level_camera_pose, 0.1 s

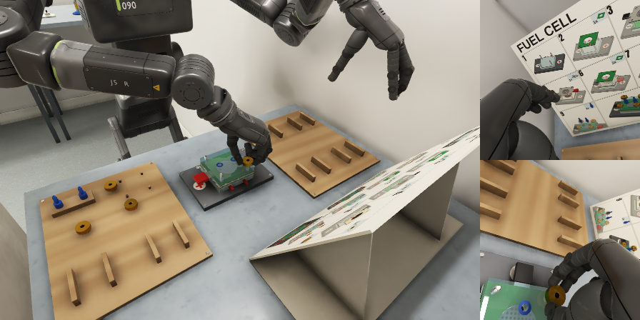R 27 385 467, 0 100 0, 97 0 22, 17, tips 15 31 124, 24 62 125, 6 64 126, -10 40 63, -21 39 57. L 241 211 490, -1 100 0, -80 0 59, 96, tips 15 12 123, 21 -106 124, 4 -106 125, -13 -107 122, -28 -105 102. Base. Camera 446, 2 64 77, 100 -3 0
R507596367500600500597500522017t500500500i500500500m500500500r500500500l500500500 L560553372499600500420500559096t500500500i500500500m500500500r500500500l500500500 B500500500

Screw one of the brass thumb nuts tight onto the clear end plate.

R507596367500600500599500489002t502516495i498492497m499489495r500500498l501500498 Lr500501500
